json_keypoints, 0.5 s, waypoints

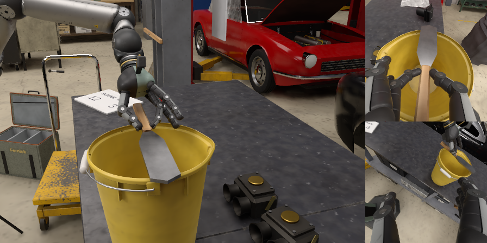R 440 -86 415, 37 66 -65, 93 -19 32, 126, tips 0 -75 145, 23 74 147, 0 74 147, -23 74 147. L 751 171 303, 54 -52 -66, -70 -72 0, 15, tips 0 16 144, 23 -79 145, 0 -17 146, -23 -78 145. Camera 1195 -476 639, -43 81 -39, 88 47 -1
{"right": {"points": [395.7, -165.5, 493.2, 371.9, -72.0, 391.2, 507.3, -100.1, 438.3], "thumb": [0.0, -75.3, 145.1], "index": [23.0, 73.6, 146.7], "middle": [0.0, 73.6, 146.7], "ring": [-23.0, 73.6, 146.7]}, "left": {"points": [686.1, 234.1, 381.8, 739.1, 158.6, 303.0, 763.5, 183.8, 303.1], "thumb": [0.0, 15.5, 144.2], "index": [23.0, -78.6, 145.2], "middle": [0.0, -17.2, 145.8], "ring": [-23.0, -78.3, 145.1]}}

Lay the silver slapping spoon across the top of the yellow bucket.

{"right": {"points": [395.6, -165.5, 493.3, 371.8, -72.0, 391.2, 507.2, -100.1, 438.5]}, "left": {"points": [688.2, 231.7, 374.4, 743.2, 164.6, 291.0, 757.2, 179.0, 291.0], "thumb": [0.0, -10.6, 131.0], "index": [23.0, -78.5, 145.3], "middle": [0.0, 24.7, 118.8], "ring": [-23.0, -78.8, 145.0]}}
